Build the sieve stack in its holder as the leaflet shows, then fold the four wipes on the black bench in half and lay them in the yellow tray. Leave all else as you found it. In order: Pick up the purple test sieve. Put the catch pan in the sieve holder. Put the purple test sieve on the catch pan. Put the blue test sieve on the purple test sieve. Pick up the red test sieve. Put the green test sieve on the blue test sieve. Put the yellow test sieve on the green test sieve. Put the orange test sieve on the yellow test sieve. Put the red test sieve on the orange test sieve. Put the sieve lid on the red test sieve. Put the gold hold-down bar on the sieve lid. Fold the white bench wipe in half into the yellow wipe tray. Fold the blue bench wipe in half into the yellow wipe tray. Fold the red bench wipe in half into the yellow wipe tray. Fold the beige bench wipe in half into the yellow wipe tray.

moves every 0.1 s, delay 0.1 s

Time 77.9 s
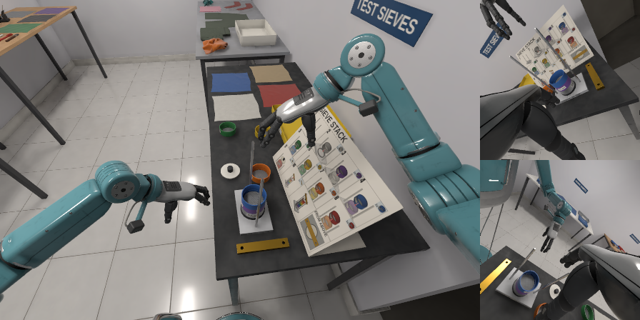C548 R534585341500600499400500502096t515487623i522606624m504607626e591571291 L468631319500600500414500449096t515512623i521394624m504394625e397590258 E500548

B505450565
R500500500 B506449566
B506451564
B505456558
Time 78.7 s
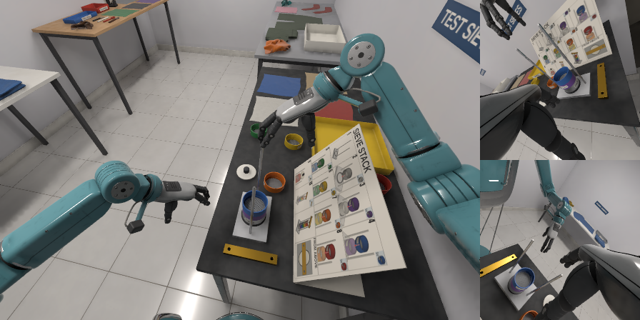C548 R534585341500600499400500502096t515487623i522606624m504607626e590571292 L468631319500600500414500449096t515512623i521394624m504394625e397590257 E500548

hold
hold
hold
hold
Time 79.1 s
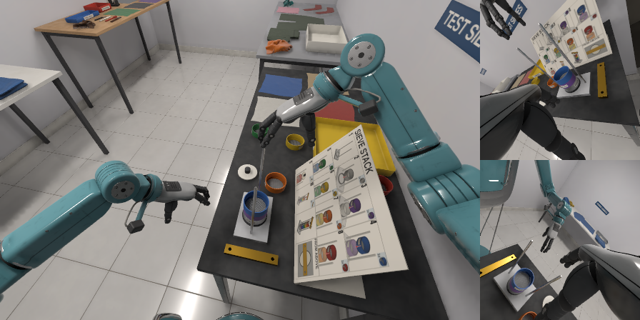C548 R534585341500600499400500502096t515487623i522606624m504607626e592571292 L468631319500600500414500449096t515512623i521394624m504394625e398590256 E500548

hold
R501500501500501500500t500503501m500499500
R509499507500505500500t500506502i500495502m500495500
R518498513500509500500
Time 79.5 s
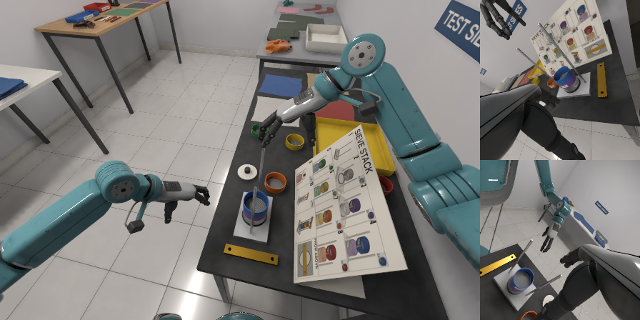C548 R535585341500600499400500503096t515489623i522606624m504606625e592571292 L468631319500600500414500449096t515512623i521394624m504394625e398590256 E500548

R522498515500511500500m500496500
R522499516500511500500t500503501m500501500
R522498516500512500500t500508502i499496501m500499500
R522498515501512500500t499500500i499500500
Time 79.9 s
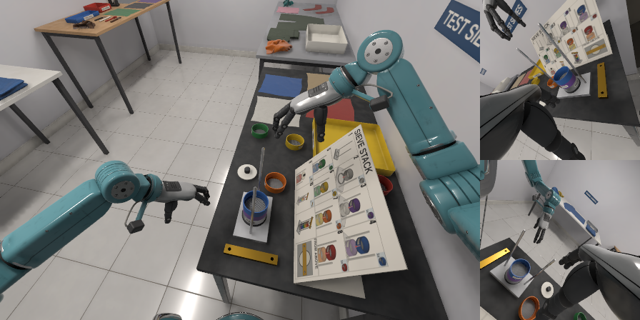C548 R544584348500600499402500519093t515494625i521601626m504602626e595570292 L468631319500600500414500449096t515512623i521394624m504394625e398590256 E500548

R522499515501512500500t500505501i500496501m500496500
R523499515500512499500t500511502i500492502m500495501
R524498514500513499500t500516502i500490502m500494500
R523499514501513500500t500493498i500504498m500501499
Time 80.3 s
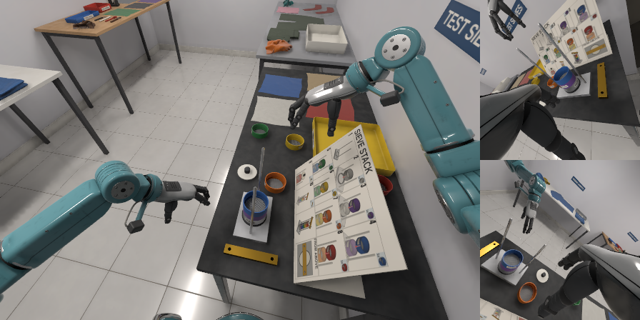C548 R553583354500600499407500537078t515503627i521594627m504598626e599568290 L468631319500600500414500449096t515512623i521394624m504394625e398590256 E500548

R524499514501513500500t500492498i500506498m500501499
R525499513500514500500t500487497i500508498m500503500
R525499513500515500500
R526500512500515499500
